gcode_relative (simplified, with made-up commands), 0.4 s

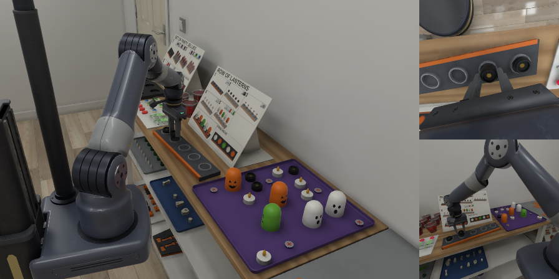R 346 480 58, 0 0 -100, -35 94 0, 37. Base. Camera 108 -792 738, 26 84 -48, 96 -28 2

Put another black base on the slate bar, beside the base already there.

G91 G1 X-0.3 Y0.1 Z-3.2 A-0.1 B0.0 C-0.5 S28.4
